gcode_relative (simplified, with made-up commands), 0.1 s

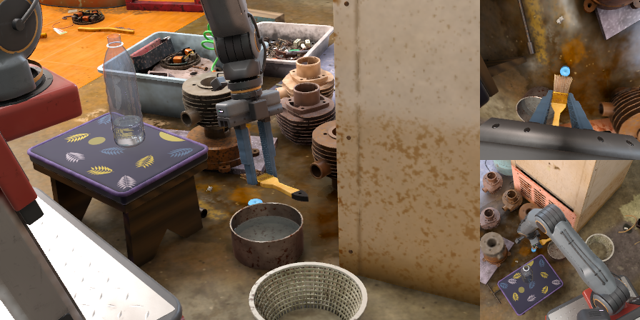R 715 93 97, -8 -27 -96, 100 -8 -6, 38. Camera -166 -1045 898, 52 71 -47, 78 -62 -8

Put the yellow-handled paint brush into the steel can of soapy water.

G91 G1 X-5.9 Y-6.8 Z4.2 A-1.9 B0.3 C-3.3 S28.3
